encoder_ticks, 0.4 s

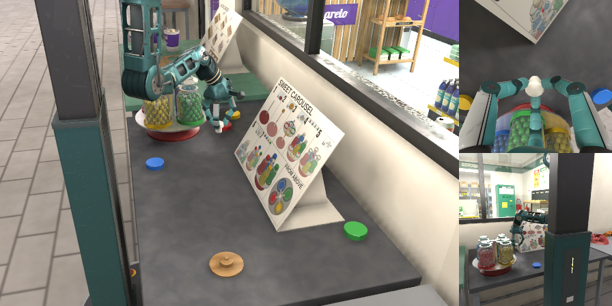R joints -53 -14 110 -27 -65 -135, 278 185 99, 0 0 -100, -98 -21 0, 25, tips 0 -22 150, 17 10 150, -18 10 151. Torso joints 823. Base. Camera 66 -1091 706, 17 86 -49, 98 -19 1
1446,1884,3300,1736,1303,515,25,0,-22,150,17,10,150,-18,10,151,823,0,0,2048

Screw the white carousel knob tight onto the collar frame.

1334,1862,3545,1803,1122,359,10,0,5,134,-17,-10,123,17,-10,123,823,0,0,2048
